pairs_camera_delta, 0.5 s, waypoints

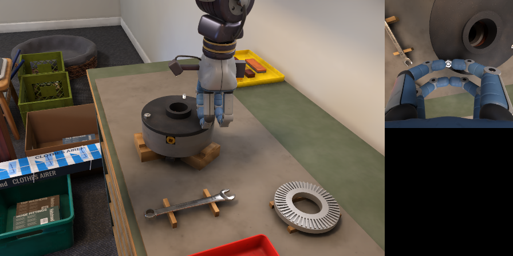R 40 -12 693, -5 83 56, -13 -56 82, 9, tips 18 -12 131, 18 12 131, -18 7 130, -18 -7 129. Base. Camera 483, 4 -83 -56

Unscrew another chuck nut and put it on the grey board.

position x=-8 y=+9 z=-13 rotation rx=-3.4 ry=+53.2 rz=+35.6 grip=+9 thumb thumb_x=+0 thumb_y=-5 thumb_z=-1 index index_x=+0 index_y=+5 index_z=+0 middle middle_x=+0 middle_y=+7 middle_z=+1 ring ring_x=+0 ring_y=-7 ring_z=+1 | base forward=+0 left=+0 turn_left=+0.0
